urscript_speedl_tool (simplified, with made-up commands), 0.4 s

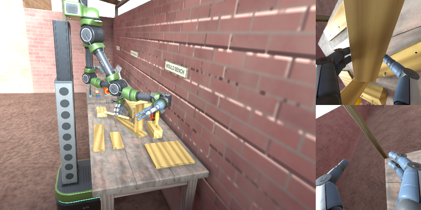R -47 390 986, -70 31 -65, -45 51 73, 94, tips 0 -56 145, 12 55 147, -12 55 146. L -284 639 1581, -4 85 -53, 22 52 82, 68, tips 0 41 144, 12 -44 146, -12 -44 147. Base. Camera 745, 3 31 95, 100 -8 0

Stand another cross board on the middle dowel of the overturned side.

right: speedl(in_tool([0.000, 0.000, 0.000, 0.00, 0.00, 0.00]), a=5)
right: rq_move(65)
right: set_thumb([0.000, 0.000, 0.000])
right: set_index([0.000, 0.000, 0.000])
right: set_middle([0.000, 0.000, 0.000])
left: speedl(in_tool([-0.034, -0.013, -0.027, 0.35, -0.09, -0.62]), a=5)
left: rq_move(147)
left: set_thumb([0.000, 0.000, 0.000])
left: set_index([0.000, 0.000, 0.000])
left: set_middle([0.000, 0.000, 0.000])
set_base([0.000, 0.000, 0.000])
